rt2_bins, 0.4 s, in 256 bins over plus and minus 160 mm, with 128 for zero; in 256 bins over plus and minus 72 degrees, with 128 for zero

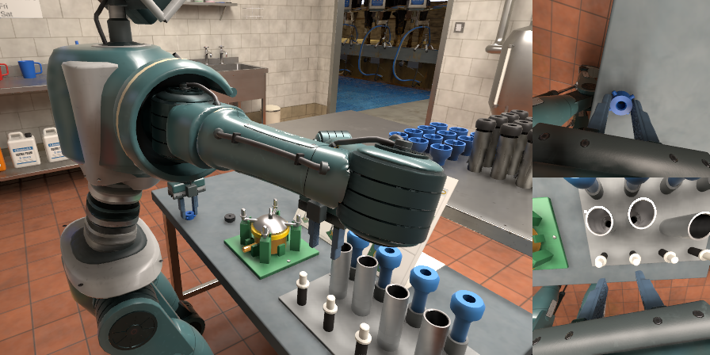R 300 -280 184, 0 0 -100, 17 -99 0, 44. L 231 294 12, 0 0 -100, 100 5 0, 32. Base. Camera -132 -722 601, 50 76 -40, 84 -55 1

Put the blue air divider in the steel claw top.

0 128 128 128 128 128 128 153 129 126 133 128 128 128 255 128 128 128
